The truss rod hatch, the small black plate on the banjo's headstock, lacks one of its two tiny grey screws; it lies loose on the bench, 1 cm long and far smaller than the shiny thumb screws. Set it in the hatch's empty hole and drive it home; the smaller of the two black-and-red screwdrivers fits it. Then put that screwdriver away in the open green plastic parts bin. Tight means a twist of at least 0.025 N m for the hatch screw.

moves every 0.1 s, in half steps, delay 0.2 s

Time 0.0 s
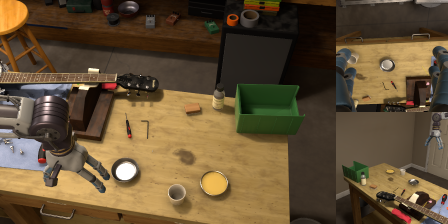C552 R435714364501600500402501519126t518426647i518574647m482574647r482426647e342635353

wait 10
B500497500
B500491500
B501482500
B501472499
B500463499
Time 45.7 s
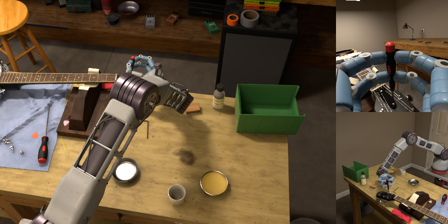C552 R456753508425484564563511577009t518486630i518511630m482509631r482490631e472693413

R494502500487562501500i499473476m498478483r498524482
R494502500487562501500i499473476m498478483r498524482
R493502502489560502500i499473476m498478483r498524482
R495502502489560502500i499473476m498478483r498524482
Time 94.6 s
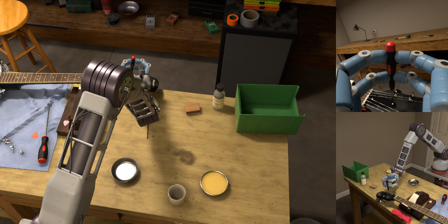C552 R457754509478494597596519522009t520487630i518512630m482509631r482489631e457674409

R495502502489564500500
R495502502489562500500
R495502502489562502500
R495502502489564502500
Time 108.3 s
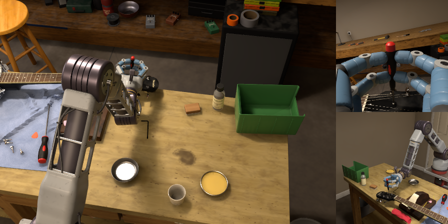C552 R457754509506500600598519494009t518487630i518512630m482509631r482490631e443668408

R496502505489564500500
R494502504489562500500
R494502504489562500500
R495502507489564500500
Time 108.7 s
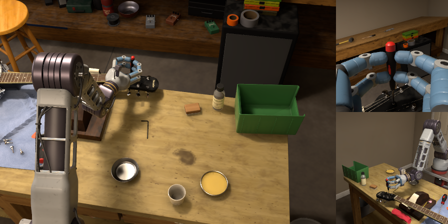C552 R458754509549508587585517450009t518487630i518512630m482509631r482490631e426666409

R495502507489564500500
R495502507489564500500
R495502507489562500500
R497502507489562500500
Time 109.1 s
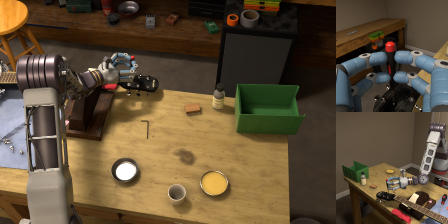C552 R458754509582515556555512417009t518487630i518512630m482509631r482490631e414672414

R498504506491562501500
R496504505491552501500
R497504503494538500500
R499498504498522499500
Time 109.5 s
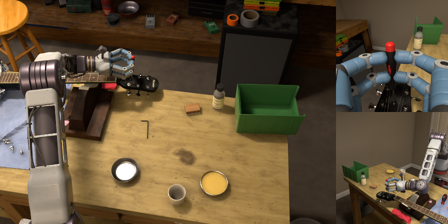C552 R458755508597518514513504401009t518487630i518512630m482509631r482490631e409688424

R499494502
R500490500504488500500
R503488499507468498500
R501490496511450500500
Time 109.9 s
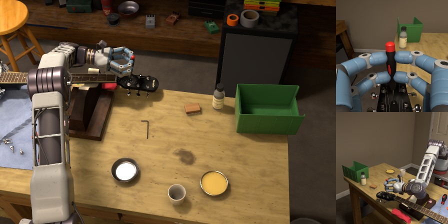C552 R458754508598519496495500400009t518487630i518512630m482509631r482490631e409698428

R501496498513438501500
R502498494515430499500
R502502494515426499500
R502502494513428501500
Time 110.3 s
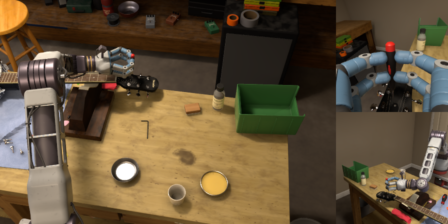C552 R458752509594517530529507405009t518487630i518512630m482509631r482490631e410680419

R504502495511430500500
R506500496511432500500
R505500498513434501500
R504500500513434501500
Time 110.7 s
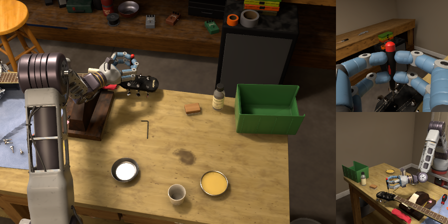C552 R458752509571512570568515428009t518487630i518512630m482509631r482490631e419667410

R504500500513432499500
R506498500515432499500
R507500503515432499500
R508498501515428499500
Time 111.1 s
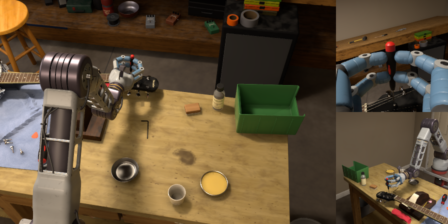C552 R457752509524504597595519476009t518487630i518512630m482509631r482490631e436665407

R508498501515426499500
R510498502517422500500
R509498504517420500500
R509500504518418498500
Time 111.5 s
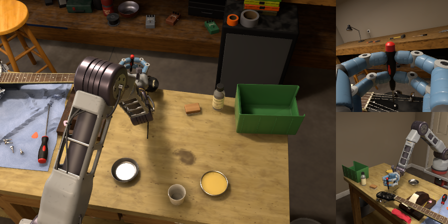C552 R456752509474495596594519527009t518487630i518512630m482509631r482490631e456672407

R507500503518420498500
R509500504515428499500
R507498503515436501500
R506500502513444501500
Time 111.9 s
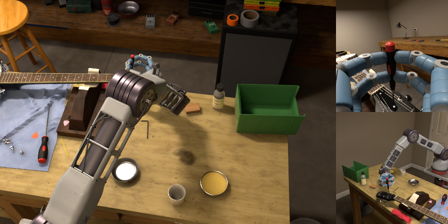C552 R456752509430487570569514571009t518487630i518512630m482509631r482490631e471691413

R503502503511454500500
R501500503506470500500t501516489i499473478m499477483r499525479
R500500500504486501500
hold
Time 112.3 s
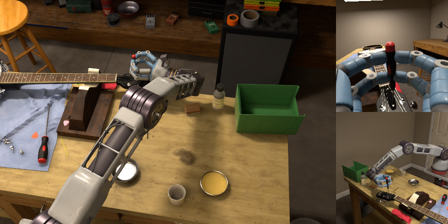C552 R456752508405482527527505596009t518486630i518512630m482509631r482490631e475715420

hold
R497506501
R496512500
R496512500
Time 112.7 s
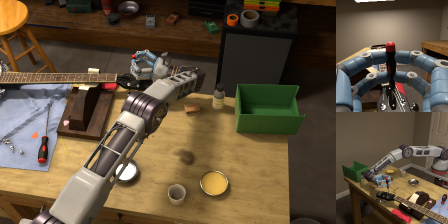C552 R456752507404482521521504598009t519487630i518512630m482509631r482490631e475720421

R497508501
R499506502
R500504500
hold
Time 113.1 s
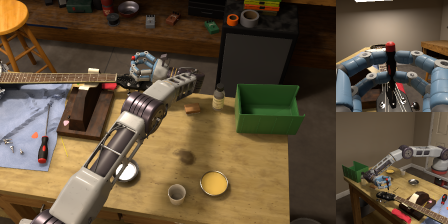C552 R456754508404481521521504598009t519487630i518512630m482509631r482490631e475722421

R500502500
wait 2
R498502499496512500500
R498502499494528500500
R497502497491542501500
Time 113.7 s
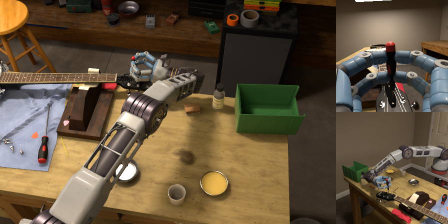C552 R456754508404481522522504598009t519487630i518512630m482509631r482490631e475722421

R497502497491552501500
R497502497489558500500
R497502497487560499500
R494502498487560499500
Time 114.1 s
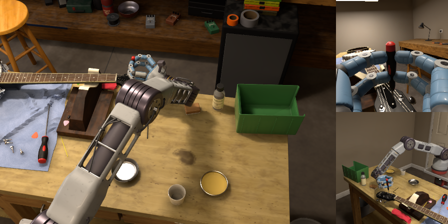C552 R456754508417483553552510585009t519487630i518512630m482509631r482490631e474703417

R494502498487560499500
R494502500487560501500
R496502500487562501500
R494502500487562501500
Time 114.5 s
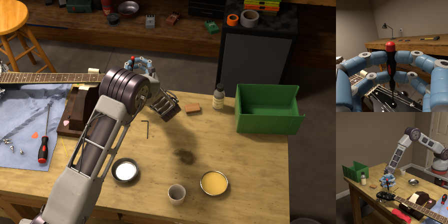C552 R456754509448489585583516553009t519487630i518512630m482509631r482490631e467683411

R494502500489562502500
R496502500489562502500
R495502502489562502500
R495502502489562502500
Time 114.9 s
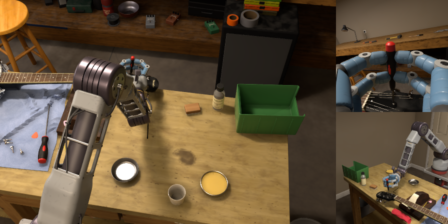C552 R457754509490497599598519511009t519487630i518512630m482509631r482490631e452672409

R495502502487562501500
R495502502487564501500
R494502504489564500500
R494502504489564500500
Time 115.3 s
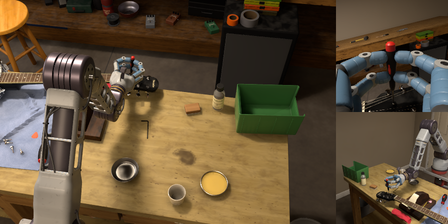C552 R457754509533506594592518466009t519487630i518512630m482509631r482490631e434666409

R496502505489564502500
R496502505489564502500
R496502505489562500500
R495502507491562501500
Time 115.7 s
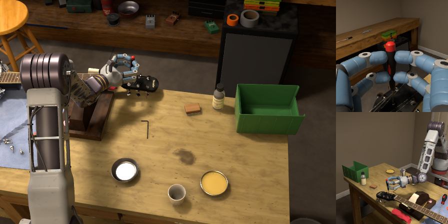C552 R458755509571513569568514428009t519487630i518512630m482509631r482490631e419668411

R495502507491564501500
R496502505489564500500
R496502505489562500500
R496504505491550501500
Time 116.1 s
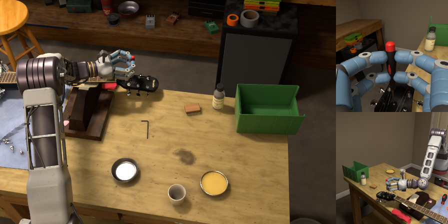C552 R458755508594517530529507405009t519487630i518512630m482509631r482490631e410679419

R499504504496538500500
R499498502498522499500
R499492502500508500500
R499490502504488500500
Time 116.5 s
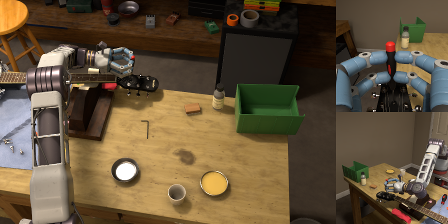C552 R458755508598519497497501400009t519487630i518512630m482509631r482490631e409696427

R502490501509470499500
R501492496511450500500
R501496496513436501500
R502496494513430501500
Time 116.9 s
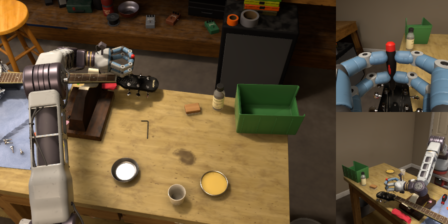C552 R458753509598518511511504401009t519487630i518512630m482509631r482490631e409691425

R502500494513426501500
R502502494513428501500
R504502495513430501500
R505502498513432501500
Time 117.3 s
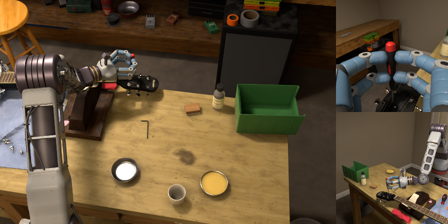C552 R458752509579514560559513420009t519487630i518512630m482509631r482490631e414671414

R505500498513434501500
R504500500513434499500
R504498500515434499500
R504500500515432499500
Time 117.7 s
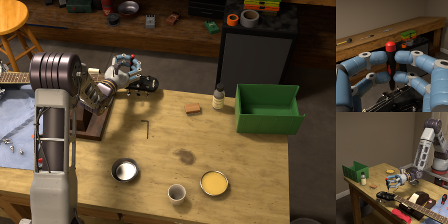C552 R457753509546508588586518453009t519487630i518512630m482509631r482490631e427664408

R506500500515430499500
R508498501515428499500
R508498501515426499500
R507498503515422499500
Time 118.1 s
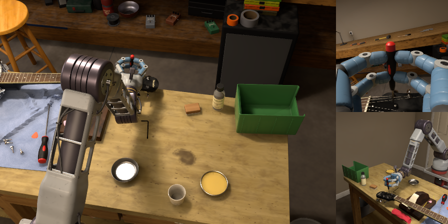C552 R456752509493498600598520507009t519487630i518512630m482509631r482490631e446668407

R509498504518420498500
R509498504520420499500
R509500504517422500500
R509500504515428499500
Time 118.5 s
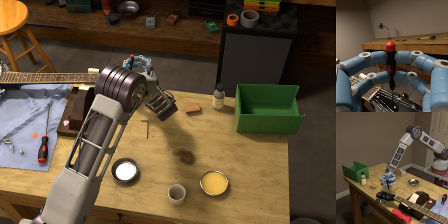C552 R456752509447490584583517554009t519487630i518512630m482509631r482490631e465680409

R507500503513434499500
R504500501513444501500
R502500501510454502500
R502500501506470500500
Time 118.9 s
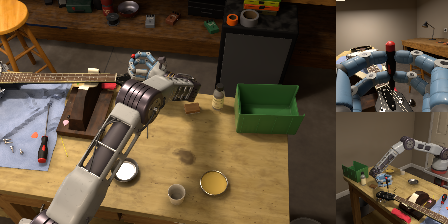C552 R456752508410483539539508592009t519487630i518512630m482509631r482490631e474703416

R500500500504486501500
hold
R499500502
hold
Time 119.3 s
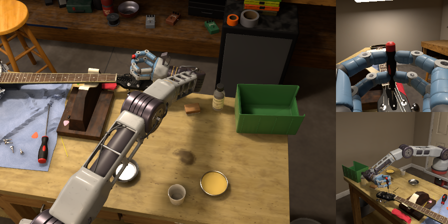C552 R456752507404482521520504598009t519487630i518512630m482509631r482490631e475720421

hold
R500502500
R499506502
R499508502
R499508502
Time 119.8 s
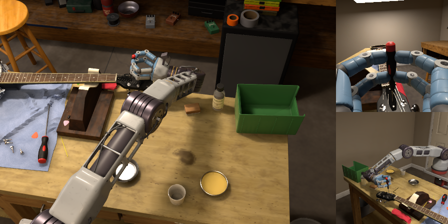C552 R456752507404481521521504598009t519487630i518512630m482509631r482490631e475720421

R498508499
R498508499
R498506499
R500506500
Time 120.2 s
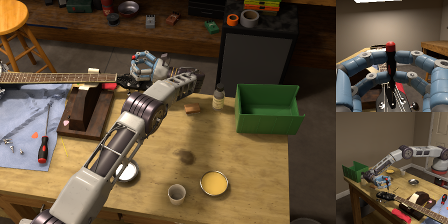C552 R456753508404481521521504598009t519487630i518512630m482509631r482490631e475722421

hold
Rt500515490m499477483r499525478
hold
hold
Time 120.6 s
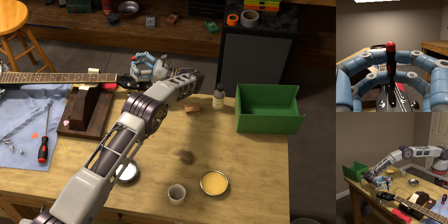C552 R456754508404481521521504598009t519487630i518512630m482509631r482490631e475722421

R500502500496512499500
R498502499494528500500
R497502497492542499500
R497502497490552498500
R497502497489558500500
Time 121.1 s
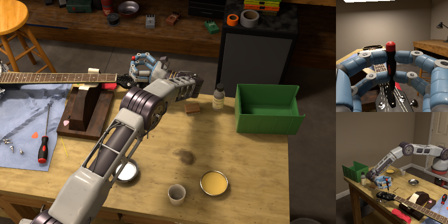C552 R456754508408481534534507594009t519487630i518512630m482509631r482489631e475715420

R497502497489560500500
R494502498487560499500
R494502498487560501500
R494502498487560501500
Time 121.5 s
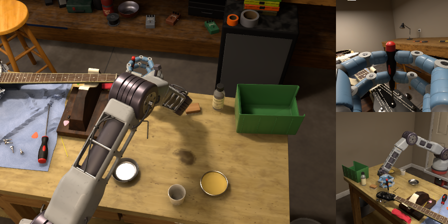C552 R456754509431486571570513571009t519487630i518512630m482509631r482490631e471692413

R494502500487560499500
R494502500487560499500
R496502500489562502500
R495502502489562502500
